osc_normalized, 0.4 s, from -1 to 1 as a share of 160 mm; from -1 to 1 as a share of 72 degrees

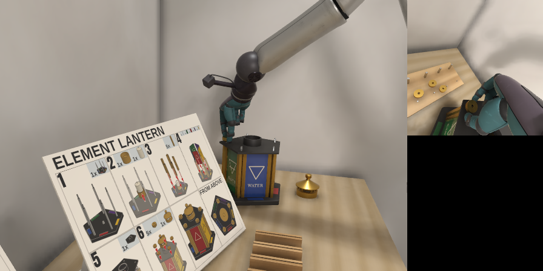R 584 -236 966, 0 0 -100, 45 -89 0, 15, tips 17 26 124, 16 67 125, 7 45 70, -10 42 62, -22 41 56. Base. Camera 432 821 1255, 20 -94 -26, -98 -21 3

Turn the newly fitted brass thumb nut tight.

[0.000, -0.003, -0.004, 0.000, 0.000, 0.000, 0.90, -0.090, 0.050, 0.005, 0.078, -0.045, 0.005, 0.000, 0.000, 0.000, 0.000, 0.000, 0.000, 0.000, 0.000, 0.000, 0.000, 0.000, 0.000]
